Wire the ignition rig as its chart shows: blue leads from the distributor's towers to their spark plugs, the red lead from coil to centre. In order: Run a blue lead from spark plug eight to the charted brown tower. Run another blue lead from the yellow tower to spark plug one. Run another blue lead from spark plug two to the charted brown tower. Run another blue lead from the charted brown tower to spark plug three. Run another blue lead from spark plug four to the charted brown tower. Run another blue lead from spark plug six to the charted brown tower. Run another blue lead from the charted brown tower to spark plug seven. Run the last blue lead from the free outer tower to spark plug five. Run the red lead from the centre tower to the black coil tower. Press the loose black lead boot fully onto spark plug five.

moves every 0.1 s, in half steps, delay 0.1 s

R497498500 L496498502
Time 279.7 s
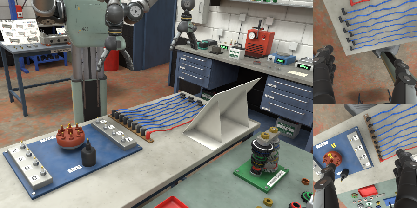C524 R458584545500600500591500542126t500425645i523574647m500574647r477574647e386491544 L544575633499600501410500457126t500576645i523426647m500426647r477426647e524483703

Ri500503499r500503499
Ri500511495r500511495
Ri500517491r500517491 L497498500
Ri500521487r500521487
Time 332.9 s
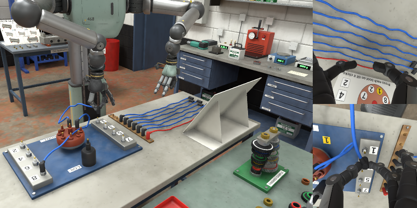C524 R439632539500600500558500582009t500486644i523578645m500514646r477579645e386526503 L525626591500600500555500583030t500525629i523397629m500477631r477402633e557525650

hold
hold
Lr500496496
hold
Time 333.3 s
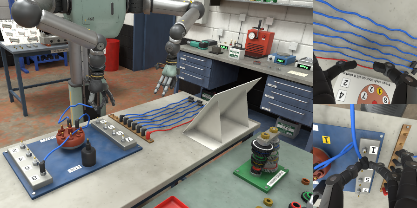C524 R439632539500600500558500582009t500486644i523578645m500514646r477577645e386526503 L525626591500600500555500584030t500525629i523397629m500477631r477401632e557525650

L497498500
hold
R495508504503500500500
R488522506506500499500 Lr500496496
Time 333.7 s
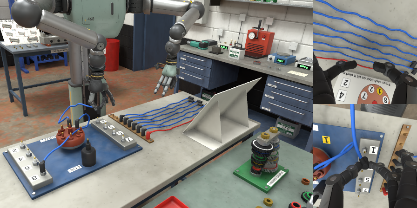C524 R439633539500600501558499582009t500486644i523578645m500514646r477578645e386526503 L525626591500600500555500584030t500525629i523397629m500477631r477402633e557525650

R485532507506500499500
R489532505
R493530503501500498500
R497530500e503514502 Lr500496496
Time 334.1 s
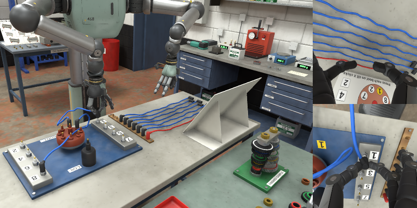C524 R437640540500600503558497581009t500486644i523578645m500514646r477578645e383531503 L525626591500600500555500583030t500525629i523397629m500477631r477402633e557525650

R499530502
R499532502
R496528502
R497520500t500523489m500466481 Lr500496496
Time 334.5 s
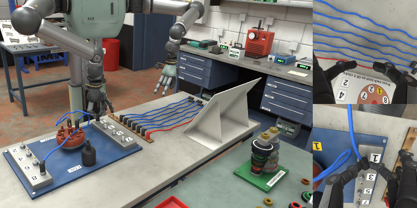C524 R437644540501600503558497582009t500486644i523578645m500513645r477578645e384533504 L525626591500600500555500583030t500525629i523397629m500477631r477402633e557525650

R497520500
hold
R497512500
R497496500 Lr500496496
R497490500
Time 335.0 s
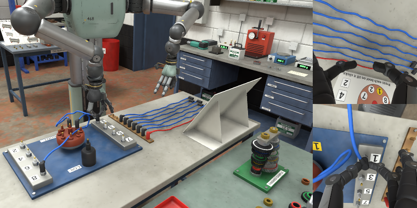C524 R437644540501600503558497582009t500486644i523578645m500513645r477578645e384533504 L525626591500600500555500583030t500525629i523397629m500477631r477402633e557525650

hold
hold
hold
R499494502 Lr500496496
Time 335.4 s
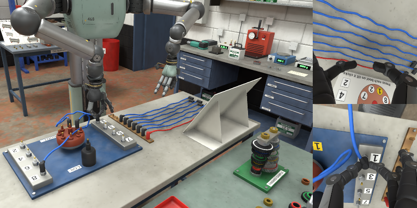C524 R437643540501600504558497581010t500486644i523578645m500514646r477578645e384533504 L525626591500600500555500584030t500525629i523397629m500477631r477403634e557525650

R499496502t500512495m500481492 L504502512
R499498502t500500499m500499500 L517508531500502500500
R499498502t500499500m500501500 L533514557500506500500
R499500502 L549522580500508500500
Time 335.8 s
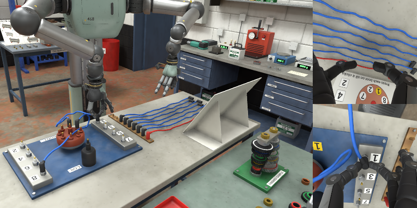C524 R437643540501600504558497581012t500485645i523578645m500515646r477578645e384533504 L528627595500600500556500583030t500525629i523397629m500477631r477403634e557526658

R499488502t500500499 L558526594498510499500r500496497
R499466502t500499500m500500499 L562528600500512497500
R500436503500492500500t500495500i500502499m500504500r500502499 L562528600501512498500
R501408506498478499500t500492500i500513493m500507500r500513493e505434496 L562528600500514500500r500496496
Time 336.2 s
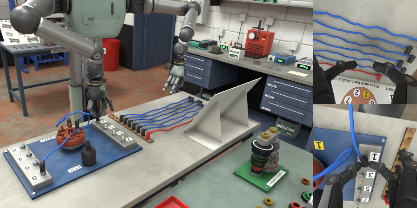C524 R438638540501600504557497582014t500484645i523578645m500515646r477578645e383528503 L541633615500600500563500578030t500525629i523397629m500477631r477401633e553526682

R518410520497466500500i500516491m500506501r500517491 L562528600498514499500e469492583
R548434546497454500500i500516491r500516490 L561528598500512497500r500496497
R573466563497446500500i500513491r500513491 L561532594500512497500r500498498
R583502570497444500500i500509493m500501500r500505496 L555542589500510500500r500496496
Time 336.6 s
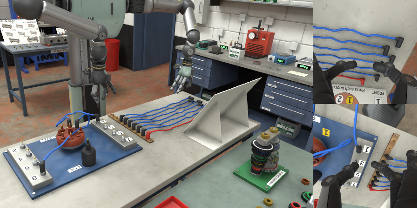C524 R443622545501600502536498593027t500477645i523592637m500521646r477594637e391518504 L553639634500600500569500572030t500525629i523397629m500477631r477401632e548525696

R576532565497446500500i500504496r500505496 L547552576500506500500r500498498
R558560553498450499500i500504496r500504497 L539560564
R535578534500460500500r500504496 L528554544500502497500
R518588520500470500500 L516544533
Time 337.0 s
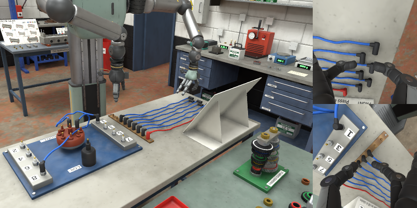C524 R460628559499600500496500600028t500476645i523600631m500522647r477599632e414523512 L565651652499600500573501569030t500525629i523397629m500477631r477397629e545525701

R509578509500484497500r500504496e526548523 L508526520
R503560507500494497500r500502498e516536516 L501510508
R501536506 L499500502500500500500
R499516502
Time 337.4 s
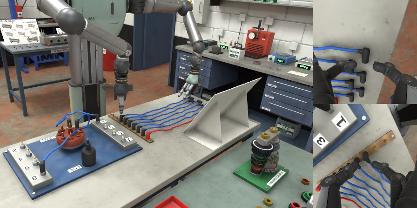C524 R463645561499600500481500598028t500476645i523602629m500522647r477599633e421533517 L568658656500600500573500568030t500525629i523397629m500477631r477397629e546526699

hold
Rr500503498
hold
Rr500504496
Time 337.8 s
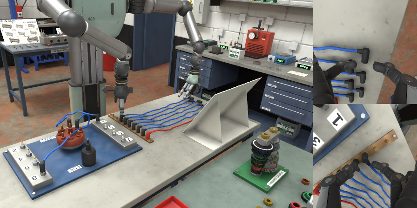C524 R463647562499600500481500598028t500476645i523602629m500522647r477599633e421535518 L568658657500600500573500568030t500525629i523397629m500477631r477397629e546527699

Rr500504497
R497496500
hold
hold
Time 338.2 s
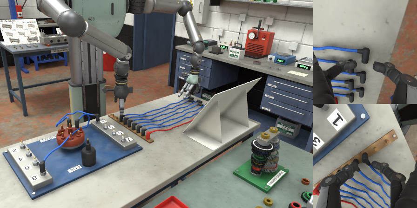C524 R464647561500600500481500598028t500476645i523602629m500522647r477602629e421535517 L568658657500600500573500568030t500525629i523397629m500477631r477397629e546527699

hold
R496514502t500503500m500497500 L496510499500504500500t500496500m500504500
R496528502t500504500m500495500 L496520499500508500500t500495500m500505500
R497530500 L497524500501510498500m500505500
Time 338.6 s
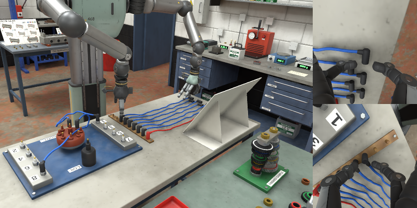C524 R463650562499600500481500598025t500478645i523602629m500520647r477602629e421537518 L567660656500600500575500566026t500523629i523397629m500479631r477397629e547527697

R497524500501500498500t500504500m500495500 L497522500501510498500t500496500m500505500
R497516500t500504500m500495500 L497516500500506500500m500505500
R497506500t500504500m500495500 L497506500t500497500m500505500
R497502500t500504500m500495500 L497500500t500497500m500505500
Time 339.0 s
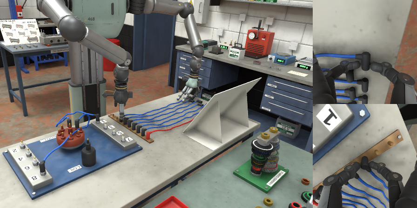C524 R463654562500600500481500598015t500482645i523602629m500515647r477602629e421540519 L568664656500600500578500562016t500519629i523397629m500485631r477397629e548529695

R497500500t500504500m500499500 Lt500496500m500505500
Rt500507497i500498502m500487494r500498502 Lt500496500m500505500
Rt500516493i500495504m500473486r500494505 Lt500499498m500503498
Rt500522488i500494505m500464478 Lt500496496i500502502m500508494r500504504
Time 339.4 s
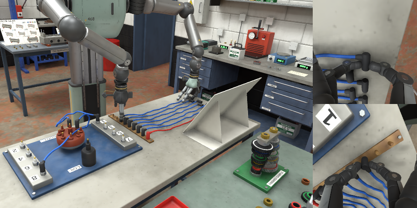C524 R463654562500600500481500598011t500484644i523601630m500513646r477601631e421540519 L568664656500600500578500562011t500517630i523397629m500488631r477397629e548529695

Ri500494505r500494505 Lt500492494i500506505m500514490r500506505
R497496500t500522489i500494505r500494505 L497496500t500491495i500508506m500515491r500506505
R496480499i500493505r500494505 L496476499t500490495i500507506m500516491r500506505
R492458497i500493505m500465479r500493505 L494448498i500506505r500506505
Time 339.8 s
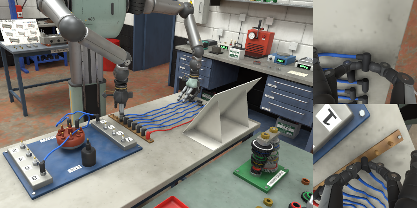C524 R463653562500600500481500598010t500485644i523594636m500513646r477594637e420539518 L567662656500600500578500562010t500516628i523404635m500489630r477402633e547528696

R485436490498498499500i500493504 L477422477i500507505r500506505
R475420480500494500500i500493504e477436474 L456406455i500506504r500507505
R465410470500492500500i500493504r500498501 L446396438
R454410461500488500500i500493504r500497501 L442394433502500501500i500504502
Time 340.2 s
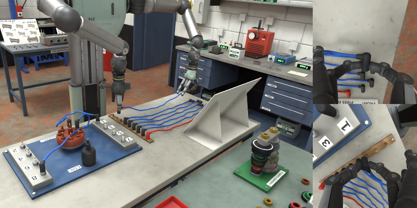C524 R459636558501600500477500597010t500485644i523585641m500513646r477588640e414526512 L560643647500600500578500562009t500516629i523411640m500489631r477410639e543524704

R444426451500484500500i500493504r500497502 L440402432504496508500i500504503r500504502
R435438443500480500500r500496502 L437406427507490515500i500505503r500504502
R427458437500478503500r500495502 L432422419511486520500r500504502
R420472429500476503500r500498501e400462476 L425436408513484524500i500499499r500505503
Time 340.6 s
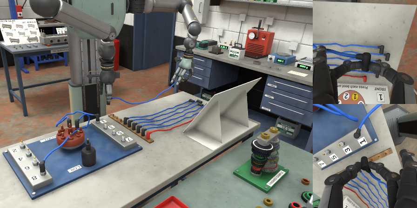C524 R445623545500600500464500593010t500485644i523579645m500513646r477583643e396514505 L547623631492600504574503567009t500516629i523416643m500489631r477415642e548523696

R418484428500476500500r500497501e391472482 L419458402513482526500i500500499r500505502
R415492426500474500500r500496502e388482490 L416478397513480526500i500501500r500504502e540498372
R414494428500474500500 L413490398514478529500i500503501e530486370
R417494427500474500500e377506505 L415494399514478529500i500505502r500503501e520486367
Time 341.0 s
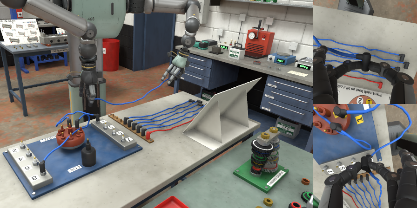C524 R429621531500600500448500586010t500485644i523578645m500513646r477580644e377510503 L531618612475596510563508577009t500516629i523417643m500489631r477419644e555523677

R415494426500472500500e376518513 L416496400514478529500e507502378
R412494424500472500500 L414496396514476532500e498520384
R413494425498472499500e389516530 L416498397513476534500e492526392
R417494427497474500500e404518533 L418498401513476531500
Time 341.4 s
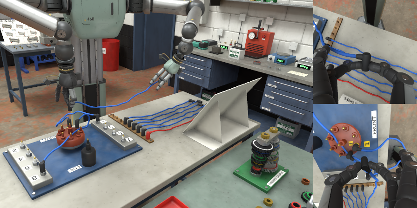C524 R408619512501600501430500571010t500485644i523578645m500513646r477579645e343513508 L510617587449585515544511589009t500516629i523421644m500489631r477422645e556524644

R417494427499476502500 L418498401513476531500
R417492427500476500500 L419498402513476531500
R417494427500478500500 L421500401512476528500
R418496428499480502500 L418498401512478528500
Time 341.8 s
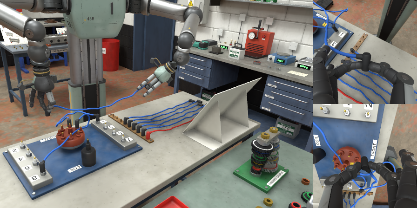C524 R390618496501600501418500558010t500485644i523578645m500513646r477578645e326515516 L491617564429570512525508596009t500516629i523421644m500489631r477422645e550534625

R425504436499482502500 L418498401511480527500
R437514444497486500500 L418500401510480524500
R456532462497492500500 L420498405510482521500
R475548480500496500500 L424498410507484517500
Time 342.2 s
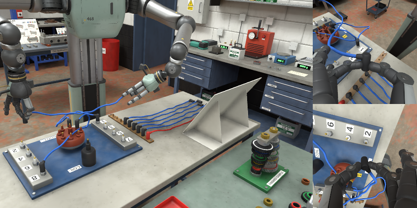C524 R375623483500600500413500549010t500485644i523578645m500513646r477578645e320518520 L472616542416554507510502599009t500516629i523421644m500489631r477422645e538544608

R490552493e516520487 L440498429504488512500
R499546502 L457498450501492508500
R504526505 L478498475
L493496495499498502500
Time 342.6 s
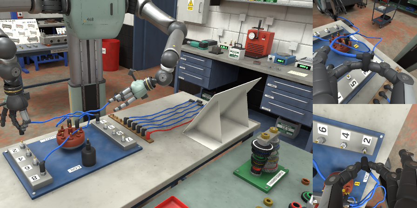C524 R374632482500600501413500549010t500485644i523578645m500513646r477578645e323521518 L462616529413549504504499600009t500516629i523421644m500489631r477422645e529548599

L500498503
hold
hold
hold
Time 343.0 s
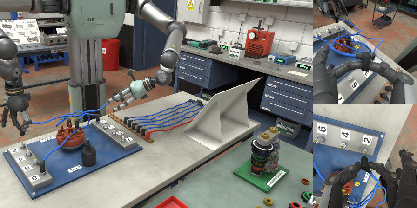C524 R374632482500600501413500549010t500485644i523578645m500513646r477578645e323521518 L462616529413548503504500600009t500516629i523421644m500489631r477422645e529548598

hold
R502498504 L503498507
hold
hold
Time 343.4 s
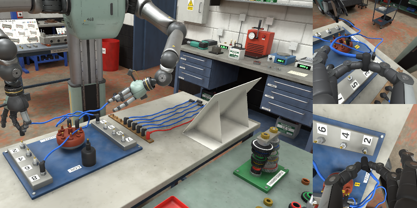C524 R374633482500600501413500549010t500485644i523578645m500513646r477578645e323521518 L462616529413548503504500600009t500516629i523421644m500489631r477422645e530548599

hold
hold
R495512497504500501500
R491528491512500501500
R495534494
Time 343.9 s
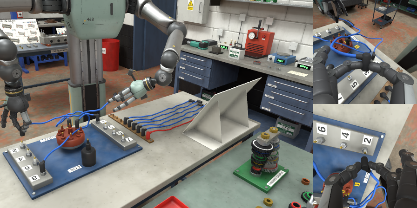C524 R373635482500600503413498549010t500485644i523578645m500513646r477578645e326522516 L462616529413548503504500600009t500516629i523421644m500489631r477422645e530548599

R500532497504500501500
R499528502 L499498504
R500526503
R499528504
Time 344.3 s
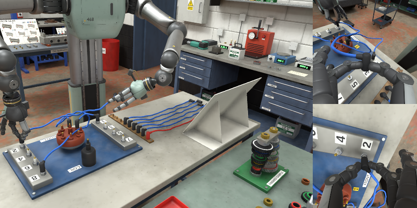C524 R373641480500600507413496549010t500485644i523578645m500513646r477578645e329524514 L462616529413548503504500600009t500516629i523421644m500489631r477422645e530548599

R499530504
R499526504
hold
hold
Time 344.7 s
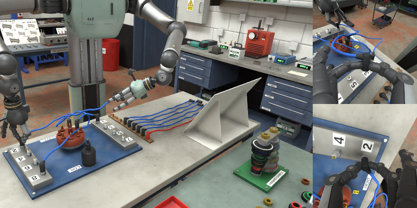C524 R373644480500600506413497549009t500486643i523578645m500513645r477578645e330525514 L462616530413548503504500600009t500516629i523421644m500489631r477422645e529548598

R499514504
R499502504
R499490504
R499488504
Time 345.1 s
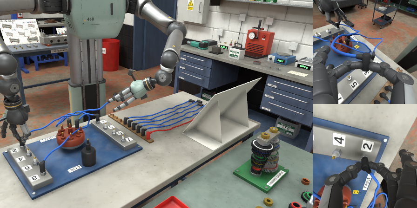C524 R373644480500600507413496549009t500486643i523578645m500513646r477578645e330525514 L462616529413548503504500600009t500516629i523421644m500489631r477422645e529548599

Li500501501m500517489
hold
hold
hold
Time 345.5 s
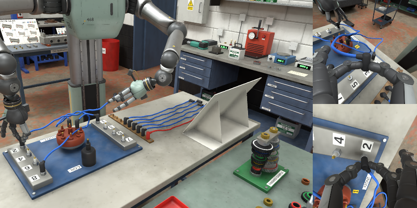C524 R373644480499600507413496549010t500485644i523578645m500512646r477578645e329525514 L462616529413549503504500600009t500516629i523422645m500489631r477422645e530548599

Rm500467481r500499500
R500494503t500511496m500483493
R500496503t500499500m500499500r500501500
R500498503m500501500r500501500
R500494503
R499474504t500499499m500500499
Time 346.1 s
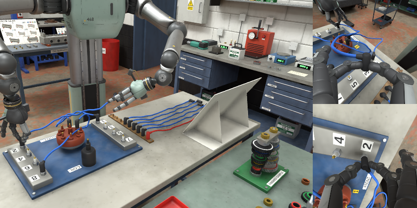C524 R373643480500600507413496549014t500483644i523578645m500515647r477579645e329525514 L462616529413548503504500600009t500516629i523422645m500489631r477422645e530548599

R501446506t500499500m500500499
R510414510t500495500i500503499m500505499r500503498
R519392515t500493501i500513493m500508500r500513493
R525382520500502500500t500494501i500517489r500517490
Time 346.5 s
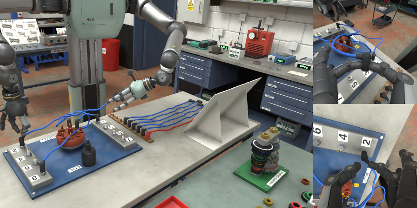C524 R375629481500600506413497549018t500481644i523580645m500517646r477580644e324520518 L462616529413548503504500600009t500516629i523422645m500489631r477422645e530548599

R533380523i500515490r500516489
R550392533501504498500i500513490r500512491
R568412545502504494500r500508493e513468492
R585440557499504487500i500505495e516470491
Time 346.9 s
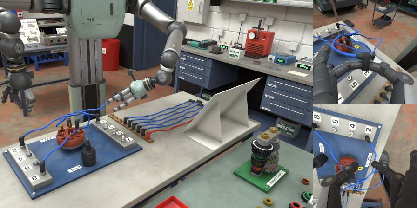C524 R382608486501600506414498550028t500477645i523597634m500522646r477597634e322516519 L462616529413548503504500600009t500516629i523422645m500489631r477422645e530548599

R596462565498504482500i500503497r500502498e513480492
R602478571498504474500r500504496
R604484570498504472500r500504496
R603486569498504472500
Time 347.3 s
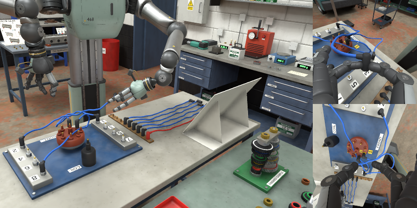C524 R405598500518598503416513553028t500477645i523602629m500522646r477599632e324512518 L462616529413548503504500600009t500516629i523422645m500489631r477422645e530548599

R604486570499504470500r500504496
R606488572499504470500r500504496
R607488570499504470500r500504496
R603496565498502474500
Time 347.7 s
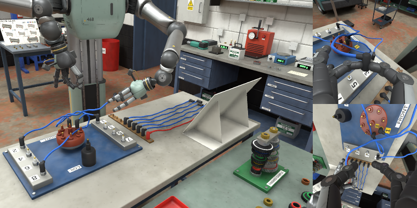C524 R429595515538593501423531556028t500476645i523602629m500522646r477599633e331513513 L462616529413548503504500600009t500516629i523422645m500489631r477422645e530548599

R596506558499502480500
R589522547499502484500r500504496e580510466
R575534533500502490500
R559534524
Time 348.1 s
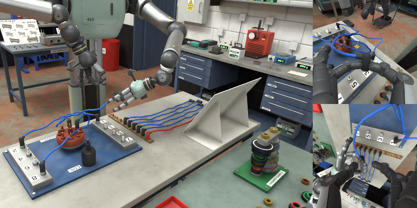C524 R449598525549587499428541556028t500476645i523602629m500522646r477598633e347515506 L462616529413548503504500600009t500516629i523422645m500489631r477422645e530548599

R543528518r500504496
R522514510
R507504507
hold
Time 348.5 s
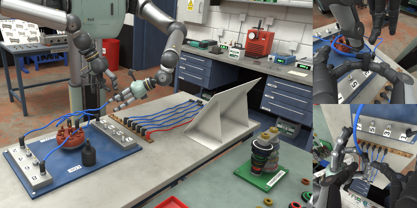C524 R457603528550587499429541557028t500476645i523602629m500522646r477598633e354517504 L462616529413548503504500600009t500516629i523422645m500489631r477422645e530548599

Rr500506494
hold
Rr500505496
R505506503t500503500m500497500
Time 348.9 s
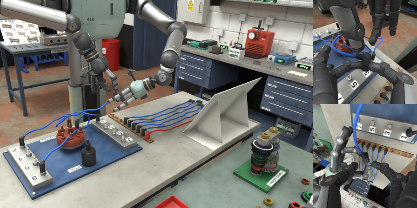C524 R457603528550586499429542557028t500476645i523602629m500522646r477600632e354518504 L462616529413548503504500600009t500516629i523422645m500489631r477422645e530548599

R508518506498500499500t500505500m500496500
R513524506497500500500m500496500
R514524505497502500500t500505500m500496500
R510518502t500505500m500496500
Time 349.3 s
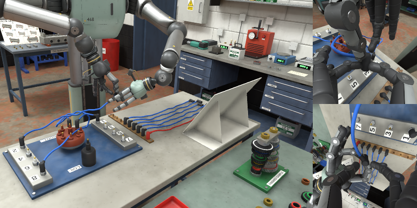C524 R459607528550587498429542556021t500480645i523602629m500519646r477603629e357520504 L462616529413548503504500600009t500516629i523422645m500489631r477422645e530548599

R506508502498500499500m500496500
R500502503t500504500m500496500
R499500504t500505500m500501500
Rt500505498i500499501m500492497r500499501
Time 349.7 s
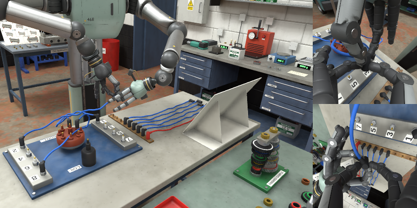C524 R460610528550586497429543556014t500484645i523602629m500516647r477603629e358521503 L462616529413548503504500600009t500516629i523422645m500489631r477422645e530548599

Rt500514494i500497503m500478490r500497503
Rt500521488i500494505m500466480r500493506
Rt500522488i500494505m500466480r500493506
Rt500523488i500494505m500466480r500493506
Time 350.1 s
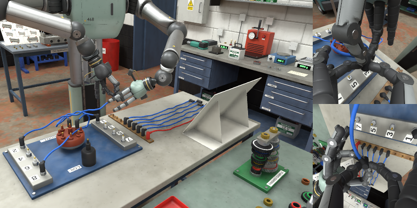C524 R460610528550586497429543556010t500486644i523598633m500514645r477598634e359521503 L462616529413548503504500600009t500516629i523422645m500489631r477422645e530548599

Ri500494505r500493505
Ri500493505r500494504
R499498504i500493504r500495503
Ri500493504r500494503
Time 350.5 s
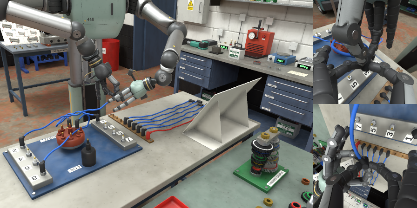C524 R460610528550586497429543556010t500486644i523591638m500514645r477590639e359521503 L462616529413548503504500600009t500516629i523422645m500489631r477422645e530548599

R499498504i500493504r500494504
Ri500493504r500494504
Ri500493504r500494503
Rr500499501 Lt500494497m500512492
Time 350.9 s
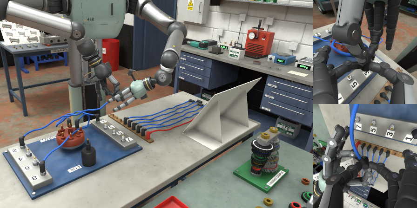C524 R460610528550586497429543556010t500486644i523582643m500514645r477583643e359521503 L462616529413548503504500600009t500516629i523422645m500489631r477422645e530548599

L500498503t500498499m500504498
Ri500498501r500500499 L503498502t500501500m500499500
Rr500504498
L500498503t500501500m500499500
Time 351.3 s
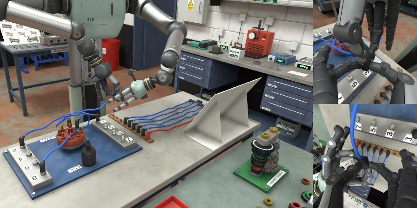C524 R460610529550586498429543556010t500487644i523579645m500514645r477582644e359521503 L462616529413548503504500600011t500517629i523422645m500488631r477422645e530548599

Rr500499500 Lm500499500
R498496503502502501500r500499500 L505494503t500504500m500496500
R488486499506512502500 L527482504t500508501i500491495m500491500r500491495
R479480495515526503500r500497501 L553472508498502496500t500511500i500486492m500490499r500484491
